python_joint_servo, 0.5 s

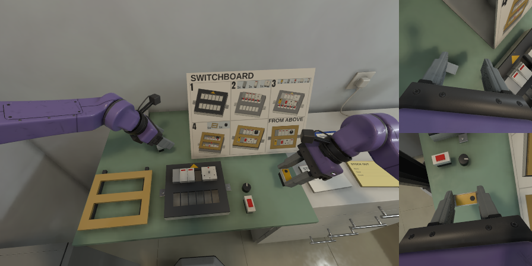R joints 140 102 47 132 81 100 -86, 351 -271 96, 1 50 -87, 100 0 1, 44. L joints 129 43 47 113 102 42 -13, 517 95 86, 28 -43 -86, -84 -55 0, 64. Torso joints 741. Base. Camera 128 -4 554, 65 -4 -76, -6 -100 0
right.servo_j([2.446, 1.779, 0.822, 2.312, 1.414, 1.753, -1.499])
right.gripper.move(0.044)
left.servo_j([2.253, 0.746, 0.816, 1.981, 1.774, 0.738, -0.226])
left.gripper.move(0.064)
torso.move(0.741)
base.move(0.000, 0.000, 0.000)

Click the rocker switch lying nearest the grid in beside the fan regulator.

right.servo_j([2.445, 1.781, 0.823, 2.312, 1.413, 1.755, -1.500])
right.gripper.move(0.034)
left.servo_j([2.141, 0.808, 0.897, 1.820, 1.921, 0.910, -0.754])
